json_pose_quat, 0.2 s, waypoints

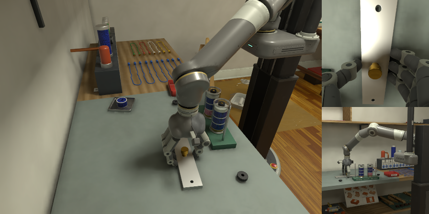R 594 447 24, 0 0 -100, 99 -12 0, 55, tips 0 -40 176, 30 38 178, 0 38 178, -30 38 178. Base. Camera 781 907 548, -19 -81 -56, -97 23 -1
{"arm": {"position": [0.594, 0.447, 0.024], "rotation": [0.001, 0.749, 0.663, 0.001], "gripper": 0.055, "thumb": [0.000, -0.040, 0.176], "index": [0.030, 0.038, 0.178], "middle": [0.000, 0.038, 0.178], "ring": [-0.030, 0.038, 0.178]}, "base": [0.000, 0.000, 0.000]}

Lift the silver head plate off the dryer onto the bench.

{"arm": {"rotation": [0.000, 0.749, 0.662, -0.001], "gripper": 0.060, "thumb": [0.000, -0.043, 0.176], "index": [0.030, 0.041, 0.178], "middle": [0.000, 0.041, 0.178], "ring": [-0.030, 0.041, 0.178]}}
